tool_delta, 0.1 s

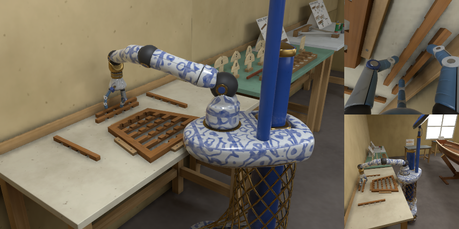R -286 735 1737, 0 100 0, -78 0 63, 84, tips 0 -16 147, 59 33 147, -58 34 147. Base. Camera 791, 0 42 91, 100 1 0

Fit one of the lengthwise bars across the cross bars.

R501502501499500500501t500500500i500499500m500499500 B500500500
